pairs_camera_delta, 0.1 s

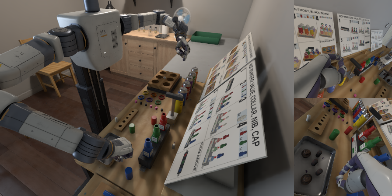R -106 245 615, 1 80 60, 67 -45 59, 0, tips 15 35 124, 16 57 126, 6 44 71, -10 40 62, -21 39 57. L 161 -227 834, -56 83 -3, -68 -43 59, 0, tips 33 -78 95, 28 -110 121, 5 -40 64, -9 -38 59, -22 -37 55. Base. Camera 601, -1 -80 -60

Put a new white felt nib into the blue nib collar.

R: position x=+15 y=-41 z=-28 grip=-1 thumb thumb_x=+1 thumb_y=+9 thumb_z=-3 index index_x=+1 index_y=-7 index_z=-2 middle middle_x=+0 middle_y=+0 middle_z=-2 ring ring_x=+0 ring_y=+0 ring_z=-3 little little_x=+0 little_y=+0 little_z=-2 | L: position x=+0 y=+0 z=+0 thumb thumb_x=+0 thumb_y=+0 thumb_z=+0 index index_x=+0 index_y=+0 index_z=+0 middle middle_x=+0 middle_y=+0 middle_z=+0 ring ring_x=+0 ring_y=+0 ring_z=-1 little little_x=+0 little_y=+0 little_z=+0 | base forward=+0 left=+0 turn_left=+0.0
